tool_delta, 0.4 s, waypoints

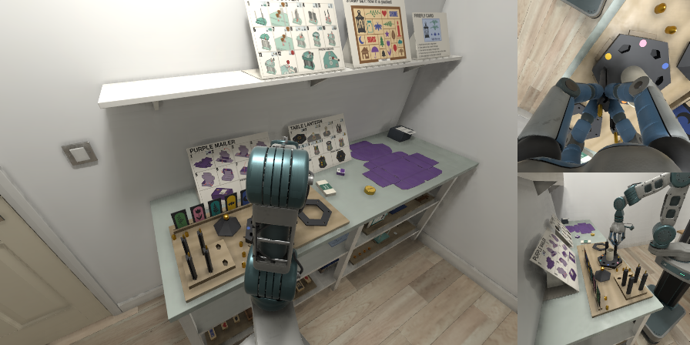R 88 594 546, 4 100 2, -37 -1 93, 12, tips 0 -14 157, 15 0 156, 0 17 157, -18 0 157. Base. Camera 752, 0 58 81, 100 0 0

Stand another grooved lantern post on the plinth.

R501499510500500500488t499514492i479501487m496473484r528501482 B500500500
